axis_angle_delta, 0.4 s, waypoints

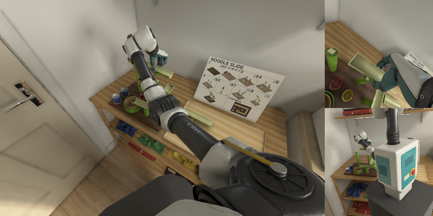R 656 -329 1062, 0 0 -100, 49 -87 0, 38, tips 15 18 125, 23 70 126, 7 71 125, -10 42 56, -22 42 51. Base. Head -29 47. Camera 79 -41 1450, 57 -33 -75, -48 -88 2

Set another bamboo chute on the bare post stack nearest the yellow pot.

position: 0.0 0.0 -3.0; rotation: 0.36 -0.35 -0.86 0.5; gripper: 2.3; thumb: 0.1 1.2 -0.2; index: 0.0 -0.7 -0.1; middle: 0.0 -0.5 -0.1; ring: 0.0 -0.1 0.1; little: 0.0 0.0 0.0
base: 0.0 0.0 0.0
head: 0.3 0.0
